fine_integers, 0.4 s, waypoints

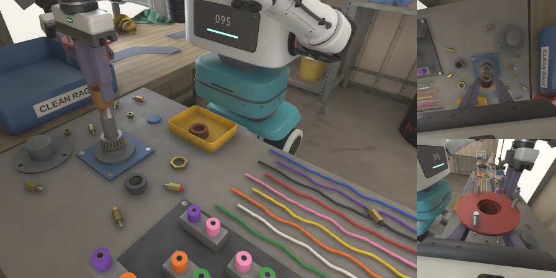R 373 -248 1031, 7 89 -45, 100 -8 -1, 71. L 470 -83 1030, 0 0 -100, 0 -100 0, 40. Base. Camera 740 432 1326, -62 -49 -62, -63 77 2
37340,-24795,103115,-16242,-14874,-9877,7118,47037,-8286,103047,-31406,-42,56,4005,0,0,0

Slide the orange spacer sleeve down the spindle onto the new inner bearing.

37251,-24733,103595,-16233,-14938,-9924,6112,47037,-8286,102247,-31435,-180,-20,3030,-19,2,-1
